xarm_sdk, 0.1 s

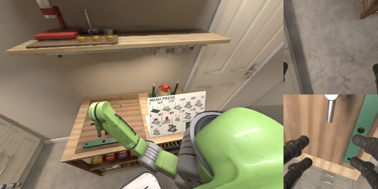R 475 47 1000, 33 18 -93, -94 16 -30, 59, tips 18 -37 147, 18 37 147, -18 37 146, -18 -37 147. L 421 540 956, 27 6 -96, -49 -85 -19, 126, tips 18 74 147, 18 -74 147, -18 -74 147, -18 74 147. Base. Head -28 44. Camera 105 -37 1560, 63 -34 -70, -47 -88 0
right.set_servo_cartesian([474.8, 47.1, 999.6, -162.0, 12.6, -95.5])
right.set_gripper_position(395)
right.move_thumb(18.5, -37.1, 146.7)
right.move_index(18.4, 37.4, 146.8)
right.move_middle(-18.4, 36.7, 146.4)
right.move_ring(-18.4, -36.8, 146.7)
left.set_servo_cartesian([421.0, 539.7, 956.3, -168.7, -11.4, -32.0])
left.set_gripper_position(850)
left.move_thumb(18.4, 74.0, 146.6)
left.move_index(18.4, -74.1, 146.5)
left.move_middle(-18.4, -74.1, 146.5)
left.move_ring(-18.4, 74.1, 146.5)
base.move(0.0, 0.0, 0.0)
head.move(-28.1, 44.1)

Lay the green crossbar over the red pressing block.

right.set_servo_cartesian([452.9, 65.9, 970.2, -171.8, 7.2, -102.7])
right.set_gripper_position(392)
right.move_thumb(18.5, -36.9, 146.7)
right.move_index(18.4, 37.7, 146.8)
right.move_middle(-18.4, 35.9, 146.7)
right.move_ring(-18.4, -36.8, 146.4)
left.set_servo_cartesian([421.1, 540.0, 956.0, -168.7, -11.4, -32.0])
base.move(0.1, 0.1, 0.0)
head.move(-28.0, 44.1)
